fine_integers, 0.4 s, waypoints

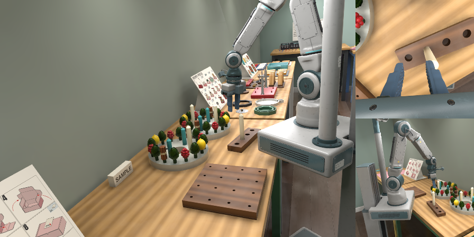R 354 168 192, 9 1 -100, 5 -100 0, 33. Base. Camera -548 968 559, 83 -46 -31, -52 -85 -12
35393,16839,19238,-31304,-854,-1351,3334,0,0,0

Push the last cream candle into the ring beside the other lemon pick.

34498,13422,18021,-31394,1223,-1280,3334,-12,3,-1
